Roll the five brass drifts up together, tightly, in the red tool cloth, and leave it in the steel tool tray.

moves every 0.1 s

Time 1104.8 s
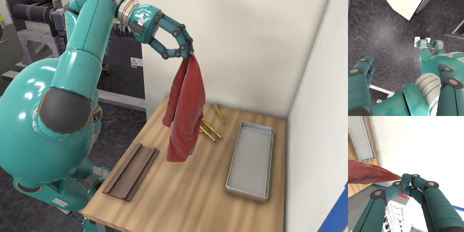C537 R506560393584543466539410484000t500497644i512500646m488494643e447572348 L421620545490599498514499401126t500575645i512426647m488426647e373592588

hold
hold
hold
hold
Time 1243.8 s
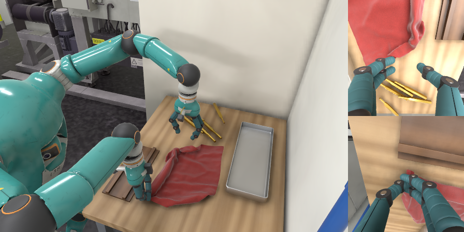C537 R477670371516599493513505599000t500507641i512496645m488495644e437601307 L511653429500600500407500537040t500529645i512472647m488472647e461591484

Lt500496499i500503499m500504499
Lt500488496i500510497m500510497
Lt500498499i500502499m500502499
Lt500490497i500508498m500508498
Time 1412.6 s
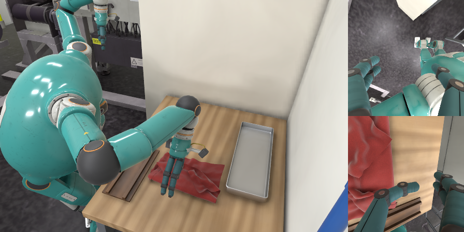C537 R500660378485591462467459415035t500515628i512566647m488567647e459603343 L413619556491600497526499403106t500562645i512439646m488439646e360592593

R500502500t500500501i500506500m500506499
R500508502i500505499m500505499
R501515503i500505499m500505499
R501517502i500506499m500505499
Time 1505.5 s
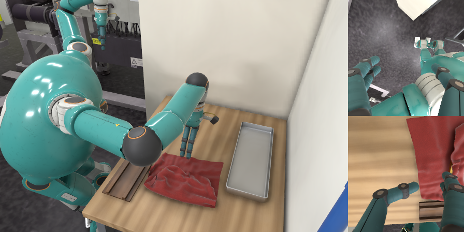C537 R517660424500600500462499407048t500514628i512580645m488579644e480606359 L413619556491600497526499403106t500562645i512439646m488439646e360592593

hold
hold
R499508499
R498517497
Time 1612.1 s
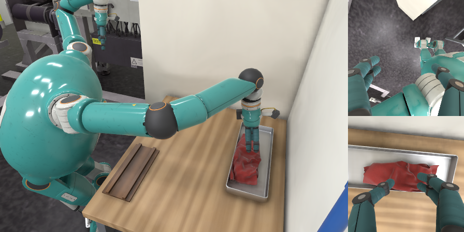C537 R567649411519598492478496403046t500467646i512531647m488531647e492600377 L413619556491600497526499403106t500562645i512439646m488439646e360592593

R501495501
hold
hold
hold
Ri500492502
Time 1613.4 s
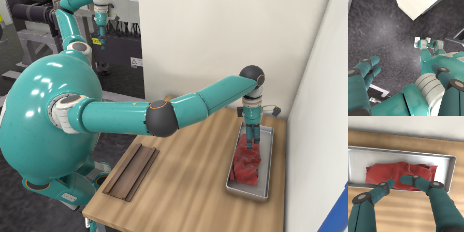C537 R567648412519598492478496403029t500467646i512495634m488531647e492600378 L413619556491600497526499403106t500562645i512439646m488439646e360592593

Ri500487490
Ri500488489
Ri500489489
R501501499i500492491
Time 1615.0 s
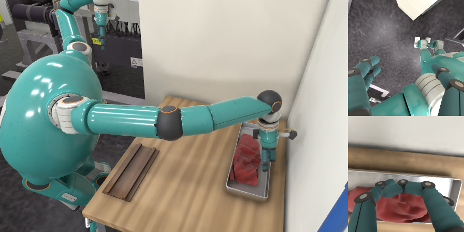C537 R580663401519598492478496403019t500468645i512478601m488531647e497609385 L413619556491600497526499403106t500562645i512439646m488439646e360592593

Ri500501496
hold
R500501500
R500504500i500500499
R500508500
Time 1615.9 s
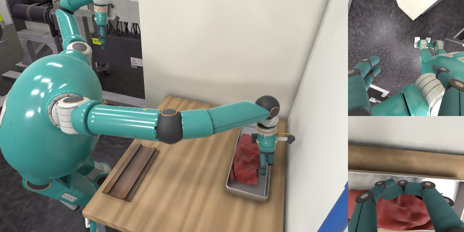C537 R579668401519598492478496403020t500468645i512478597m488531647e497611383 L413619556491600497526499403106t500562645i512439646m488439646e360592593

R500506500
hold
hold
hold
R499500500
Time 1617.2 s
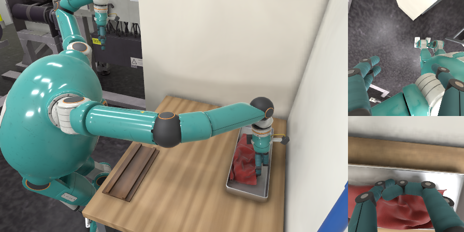C537 R576670403519598492478496403020t500468645i512478597m488531647e495611380 L413619556491600497526499403106t500562645i512439646m488439646e360592593

R496500502
R495500502
R495500502
R496500502m500499500
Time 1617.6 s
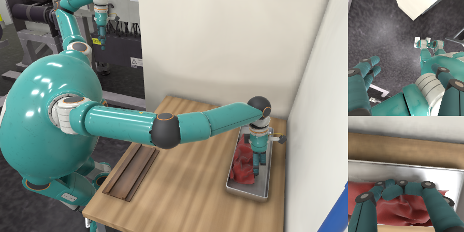C537 R574670404519598492478496403020t500468645i512478597m488532647e494610378 L413619556491600497526499403106t500562645i512439646m488439646e360592593

R496500502
R500500500
hold
hold
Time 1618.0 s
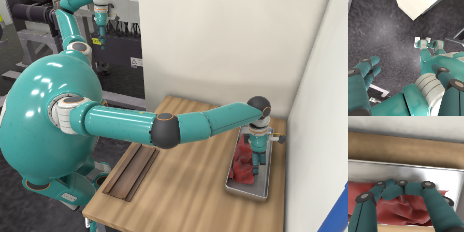C537 R574670404519598492478496403019t500468645i512478597m488531647e494610378 L413619556491600497526499403106t500562645i512439646m488439646e360592593

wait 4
R499498501
R497496502
R496494502
R496494502
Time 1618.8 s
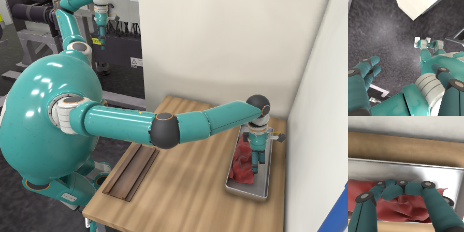C537 R573668404519598492478496403019t500468645i512478597m488531647e494609377 L413619556491600497526499403106t500562645i512439646m488439646e360592593

R495495502
R494496503
R493498503
R492499503
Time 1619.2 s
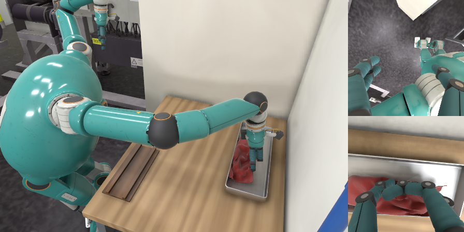C537 R571666405519598492478496403019t500469645i512478597m488531647e493608376 L413619556491600497526499403106t500562645i512439646m488439646e360591593

R492501504
R492502504
R493501503
R494501502
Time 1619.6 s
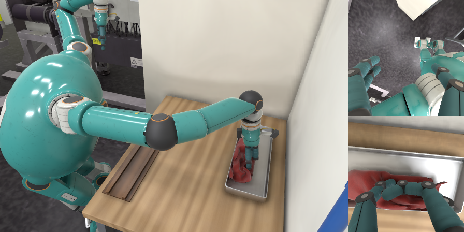C537 R568666406519598492478496403019t500469645i512478597m488531647e491607373 L413619556491600497526499403106t500562645i512439646m488439646e360592593

hold
hold
hold
hold
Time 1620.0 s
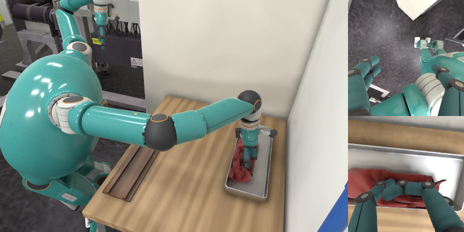C537 R567666407519598492478497403019t500469645i512478597m488531647e491607373 L413619556491600497526499403106t500562645i512439646m488439646e360592593

R500492500t500479503i500524541m500493499
R501483500t500483503i500536549m500486496
R505476500t500496502i500531541m500481494
R508475500t500508500i500512513m500485496
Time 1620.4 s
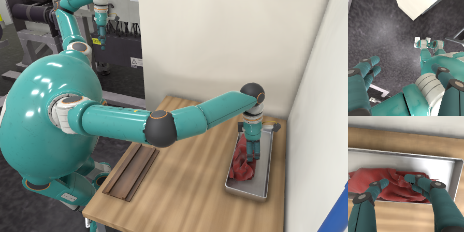C537 R568658406519598492478497402039t500456648i512508644m488517643e491605374 L413619556491600497526499403106t500562645i512439646m488439646e360592593

R509478499i500494498
R508482499t500475497i500522503m500517505
R505490500t500481497i500526504m500519505
Rt500492497
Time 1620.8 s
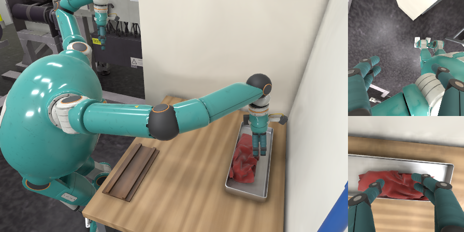C537 R571652406519598492478496403065t500443647i512523646m488527646e493603378 L413619556491600497526499403106t500562645i512439646m488439646e360592593

Rt500513498
R500500500t500516499
Rt500513499
Rt500511500
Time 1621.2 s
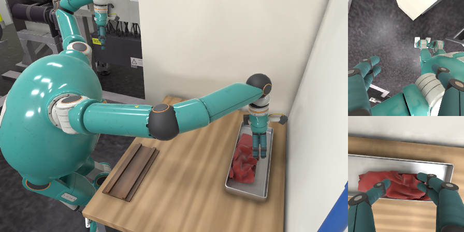C537 R571652406519598492478496403054t500460646i512530647m488531647e493603378 L413619556491600497526499403106t500562645i512439646m488439646e360592593

Rt500505499i500496499m500496499
Rt500513497i500485497m500486497
R502503498500498500500t500506500i500495500m500495500
R505509496499495501500t500511501i500496501m500496501
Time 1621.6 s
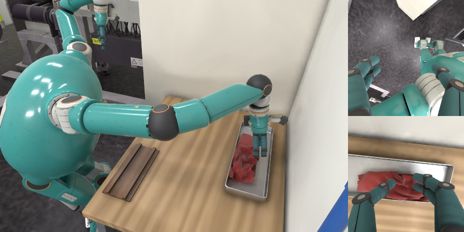C537 R572653406519598492480496402035t500471644i512522646m488523646e493603378 L413619556491600497526499403106t500562645i512439646m488439646e360592593

R507514494499494501500t500508501i500499501m500498501
R507515494499493501500t500504499i500496499m500496499
R506515494499494501500t500512496i500487497m500487497
R505515496499495500500t500503500i500498500m500498500
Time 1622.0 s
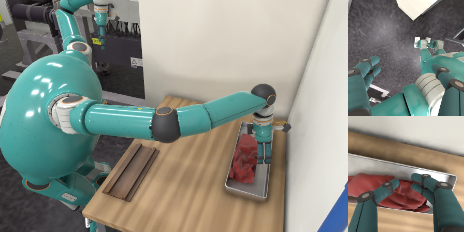C537 R575660403518598492490494401019t500480643i512516645m488517645e494607380 L413619556491600497526499403106t500562645i512439646m488439646e360592593

R503515497499497500500t500509498i500495499m500495499
R501513499499498500500t500497502i500505502m500505502
R500513500
R500513500
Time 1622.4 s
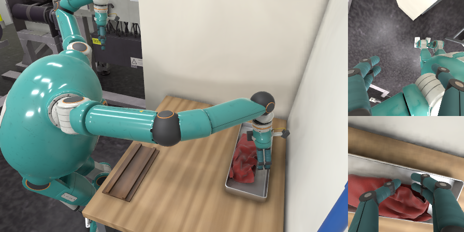C537 R575666403518598492492493401022t500480645i512519646m488519646e495609380 L413619556491600497526499403106t500562645i512439646m488439646e360592593

R499510500
R496506501
R495502502i500501500
R495499502
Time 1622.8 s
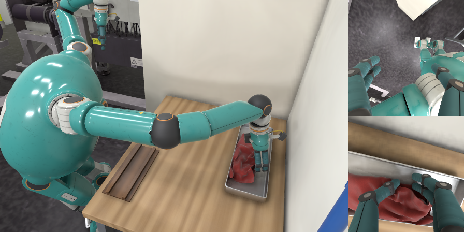C537 R573668403518598492492493401024t500479645i512520647m488520647e494610378 L413619556491600497526499403106t500562645i512439646m488439646e360592593

R495497502
R495496502
R495497502
R495498502
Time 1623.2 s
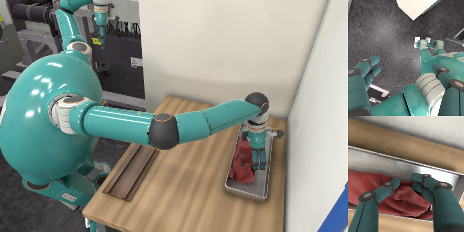C537 R572667404518598492492493401024t500479645i512520647m488520647e493609376 L413619556491600497526499403106t500562645i512439646m488439646e360592593

R496499502
hold
Rt500498501
R499501500
hold
Rt500497501
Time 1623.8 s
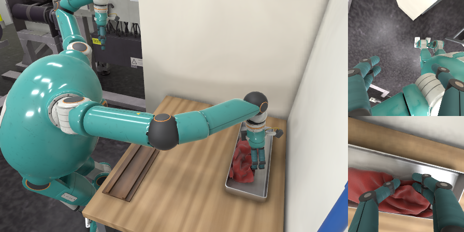C537 R571666404518598492492493401024t500479645i512520647m488520647e493609376 L413619556491600497526499403106t500562645i512439646m488439646e360592593

R499503501
hold
hold
R498504501
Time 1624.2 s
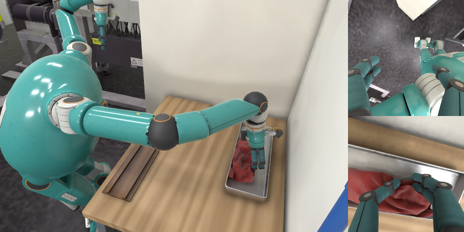C537 R571666404519598492492494401024t500480645i512520647m488520647e493609375 L413619556491600497526499403106t500562645i512439646m488439646e360592593

R495504502t500496501
R493504503
R492504503
R492504503t500495502
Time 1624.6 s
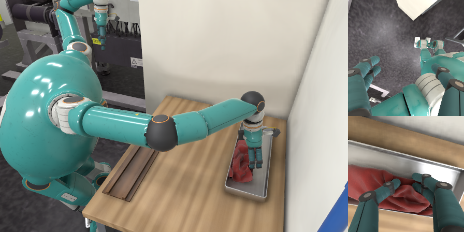C537 R569666405519598492492494401024t500479645i512520647m488520647e492608374 L413619556491600497526499403106t500562645i512439646m488439646e360592593

R492503503t500495502
R492503503
R492503503
R492504503
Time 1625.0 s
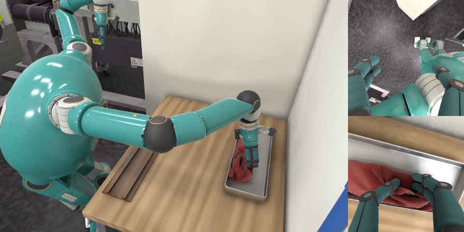C537 R566666406519598492492494401025t500479645i512520647m488520647e491608372 L413619556491600497526499403106t500562645i512439646m488439646e360592593

R492504503
R493504503
R493503503t500496501
R494503503
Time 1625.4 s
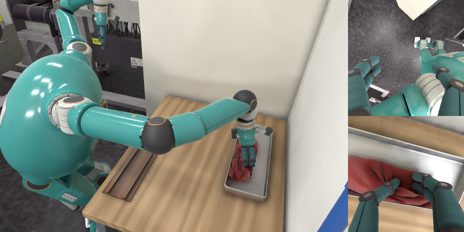C537 R564666407519598492492494401025t500478646i512520647m488520647e490608371 L413619556491600497526499403106t500562645i512439646m488439646e360592593

Rt500496501
hold
hold
R499502500t500495501m500501500
R500496500500500501500t500486501i500509500m500510500
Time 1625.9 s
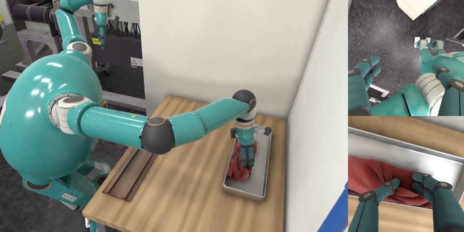C537 R563666407519598492492494401025t500478646i512520647m488520647e489608370 L413619556491600497526499403106t500562645i512439646m488439646e360592593

R502489500500501501500t500480500i500513500m500516500
R503484499501506499500t500481499
R503483498502511498500t500494499m500507500
R504484498503513498500t500503500m500501500
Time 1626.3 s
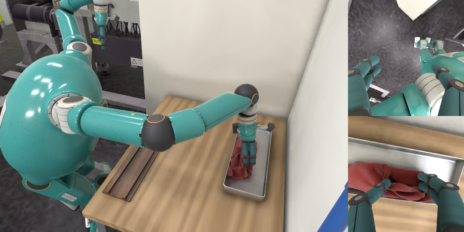C537 R564660407519598492483495402058t500459646i512532647m488535647e490606371 L413619556491600497526499403106t500562645i512439646m488439646e360592593

R503485498503512499500t500505499i500495499m500495499
R502487499503511499500t500511498i500490498m500490498
R502490499502509499500t500503500i500501500m500499500
R501494499501505499500
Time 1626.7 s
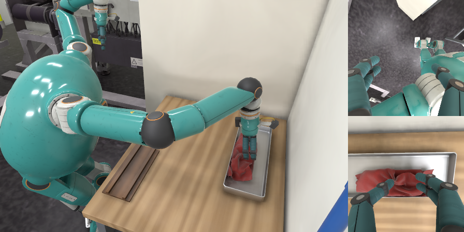C537 R565654406519598493466500406043t500468644i512527646m488528646e490604372 L413619556491600497526499403106t500562645i512439646m488439646e360592593

R501498500500502500500i500506501m500505501
hold
hold
R500505500
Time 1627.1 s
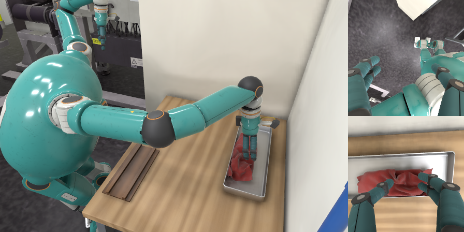C537 R565654406519598493465500406050t500466646i512532647m488533647e490604372 L413619556491600497526499403106t500562645i512439646m488439646e360592593

R500511499
R500514499
R501514499
R501513500
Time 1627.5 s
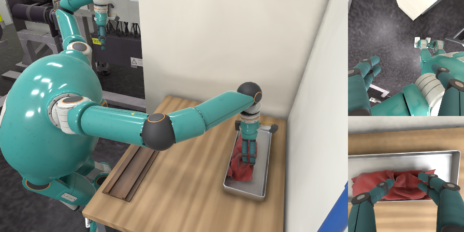C537 R566659406519598493465500406050t500466646i512533647m488533647e490606372 L413619556491600497526499403106t500562645i512439646m488439646e360592593

R500513500
R500513500
R501511500
R501507500
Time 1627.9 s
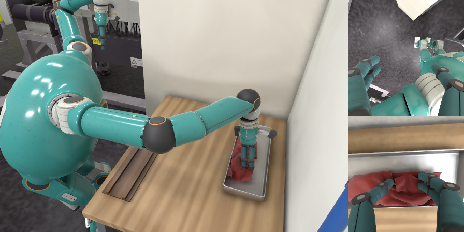C537 R566665406519598493465500406050t500466646i512533647m488533647e490608371 L413619556491600497526499403106t500562645i512439646m488439646e360592593

hold
hold
hold
Rt500502500i500498500m500499500
Rt500505500i500495500m500495500
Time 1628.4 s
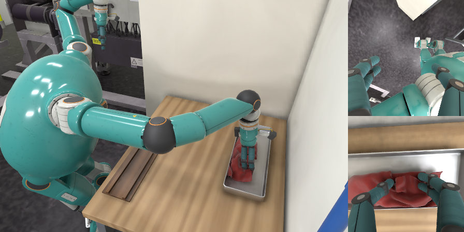C537 R566665406519598493465500406050t500466646i512532647m488533646e490608371 L413619556491600497526499403106t500562645i512439646m488439646e360592593

Rt500505500
Rt500505500i500495500m500495500
Rt500505500i500495500m500495500
Rt500505500i500495500m500495500
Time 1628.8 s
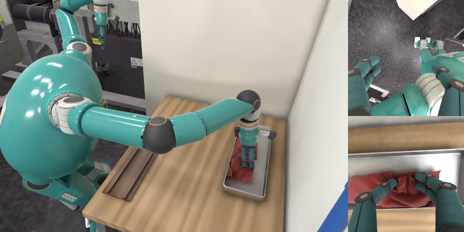C537 R566665406519598493465500406037t500472646i512526647m488527646e490608371 L413619556491600497526499403106t500562645i512439646m488439646e360592593

Rt500505500i500495500m500495500
Rt500506500i500495500m500495500
Rt500506500i500495500m500495500
Rt500506500i500495500m500495500
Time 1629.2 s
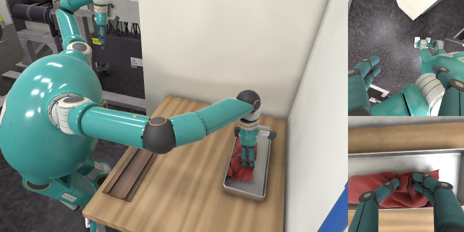C537 R566665406519598493465500406025t500479646i512520647m488522647e490608371 L413619556491600497526499403106t500562645i512439646m488439646e360592593

Rt500506500i500495500m500495500
Rt500506500i500495500m500495500
Rt500506500i500495500m500495500
Rt500506500i500495500m500495500
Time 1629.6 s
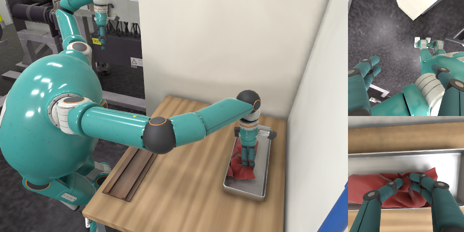C537 R566665406519598493465500406013t500485646i512515647m488517647e490608371 L413619556491600497526499403106t500562645i512439646m488439646e360592593

Rt500506500i500495500m500495500
Rt500506500i500495500m500495500
Rt500506499i500495500m500495500
Rt500507499i500495500m500494500
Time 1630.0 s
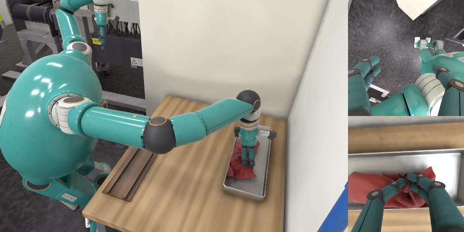C537 R566665406519598493465500406005t500490646i512510647m488513647e490608371 L413619556491600497526499403106t500562645i512439646m488439646e360592593

Rt500507499i500495500m500494500
Ri500494500m500494500
Rt500506499i500494499m500493499
Rt500502499i500493499m500492499
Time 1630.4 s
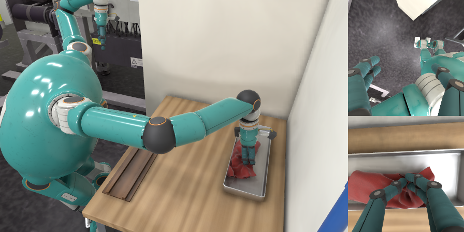C537 R566665406519598493465500406000t500493647i512506648m488509648e490608371 L413619556491600497526499403106t500562645i512439646m488439646e360592593

Rm500491499
Rt500509496i500493497m500492496
Rt500520490i500487493m500486492
R500501500t500528484i500481489m500480488
